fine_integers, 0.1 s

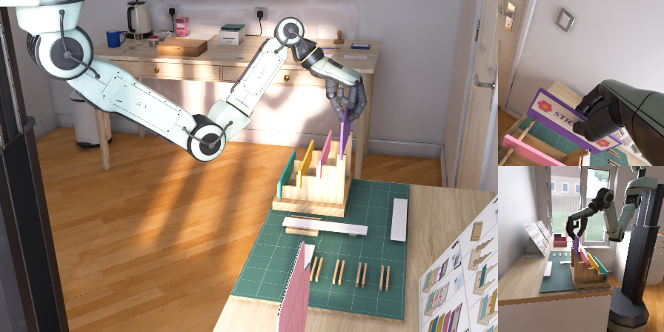R 701 303 252, 14 -3 -99, 97 -19 14, 1, tips 19 45 149, 31 64 150, 8 65 150, -13 52 67. Base. Camera 594 -1201 793, -9 90 -42, 100 9 -2
70134,30306,25170,23400,19222,1351,119,1945,4454,14857,3112,6422,15016,768,6544,14959,-1329,5183,6710,0,0,0

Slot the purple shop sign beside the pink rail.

70143,30321,24655,23399,19225,1359,0,2154,5879,14408,2932,5678,14742,728,5966,14698,-1327,5186,6702,14,0,0
